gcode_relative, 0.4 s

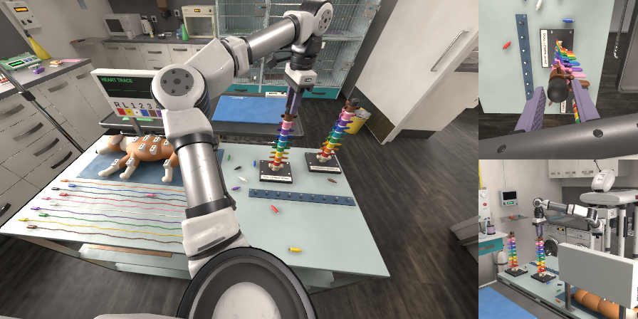R 764 -117 340, -1 0 -100, 97 24 -1, 37. Base. Camera 250 8 607, 69 7 -72, 10 -100 0

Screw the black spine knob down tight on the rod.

G91 G1 X-0.3 Y0.2 Z0.4 A0.0 B0.0 C-0.2 S0.0
